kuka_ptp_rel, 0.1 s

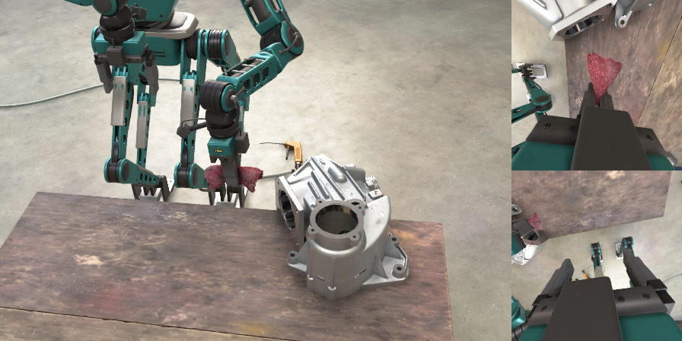R joints 101 1 -105 87 -77 76 -97, 404 72 378, 0 0 -100, 0 -100 0, 94. L joints 28 31 -27 87 34 -99 105, 479 300 200, 5 8 -100, 99 -9 5, 11. Torso joints 13. Camera 1412 556 1055, -74 -16 -66, -16 98 -6

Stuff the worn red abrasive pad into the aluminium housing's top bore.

L: PTP_REL {A1 1.18, A2 1.73, A3 0.05, A4 -0.26, A5 1.25, A6 0.18, A7 -4.84}
L: GRIP(7.5)
